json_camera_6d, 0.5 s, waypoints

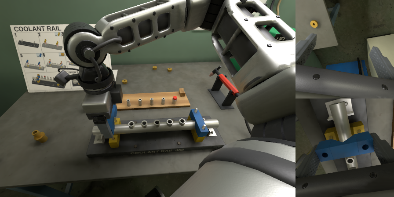R -107 60 351, 0 72 69, -7 -69 72, 88. L -455 133 128, -9 69 72, -37 64 -67, 99. Base. Head -34 44. Camera 400, 0 -72 -69
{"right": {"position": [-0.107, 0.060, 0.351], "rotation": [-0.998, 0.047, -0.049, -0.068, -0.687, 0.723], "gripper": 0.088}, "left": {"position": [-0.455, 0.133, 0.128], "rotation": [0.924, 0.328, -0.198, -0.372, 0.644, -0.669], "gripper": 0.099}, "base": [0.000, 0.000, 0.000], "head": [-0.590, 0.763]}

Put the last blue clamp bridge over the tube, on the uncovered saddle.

{"right": {"position": [-0.107, 0.065, 0.356], "rotation": [-0.998, 0.047, -0.049, -0.068, -0.688, 0.723], "gripper": 0.078}, "left": {"position": [-0.455, 0.133, 0.128], "rotation": [0.924, 0.328, -0.198, -0.372, 0.644, -0.669], "gripper": 0.099}, "base": [0.000, 0.000, 0.000], "head": [-0.590, 0.763]}
